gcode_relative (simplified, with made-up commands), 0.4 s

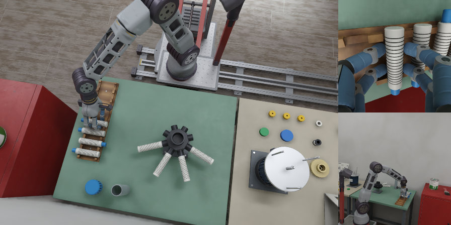R 743 -323 786, 37 0 -93, 93 -1 37, 24, tips 18 -19 146, 18 20 146, -18 19 147, -18 -20 146. Base. Camera 963 46 1804, -30 -5 -95, -17 99 0

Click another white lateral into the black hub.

G91 G1 X0.0 Y0.0 Z0.0 A0.0 B0.0 C0.0 S2.7
M100 (thumb) 0.0 26.5 -14.2
M100 (index) 0.0 -37.8 -21.5
M100 (middle) 0.0 -38.3 -23.4
M100 (ring) 0.0 37.4 -22.4
